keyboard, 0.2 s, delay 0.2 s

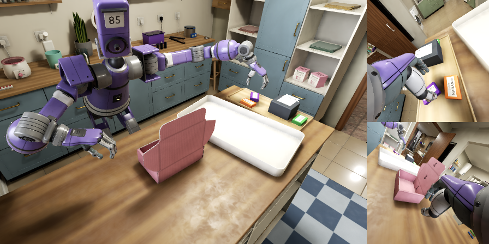R -247 522 520, 37 93 6, 91 -38 17, 30, tips 15 25 124, 21 69 125, 4 69 126, -12 70 121. L 435 566 1137, -1 100 3, -90 -2 44, 64, tips 15 -8 124, 21 -87 126, 4 -86 125, -13 -87 122. Base. Camera 685, 2 60 80, 100 -3 0

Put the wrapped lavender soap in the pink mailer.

R> x1 L> d7 f16 w9 k1 q2
